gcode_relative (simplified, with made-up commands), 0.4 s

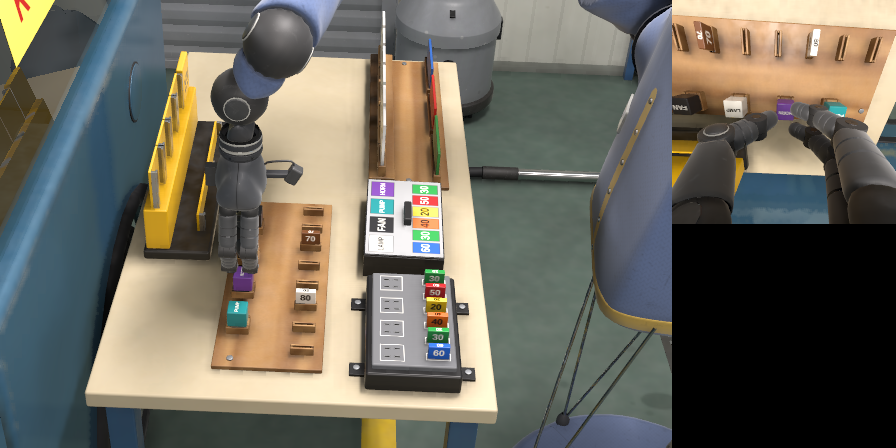R 700 252 81, 1 0 -100, -12 99 0, 15, tips 0 -20 176, 15 18 178, -15 18 178. Camera 387 1488 1067, 11 -80 -59, -99 -16 3

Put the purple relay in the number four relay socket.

G91 G1 X-0.4 Y1.6 Z0.0 A0.0 B0.0 C0.0 S15.0
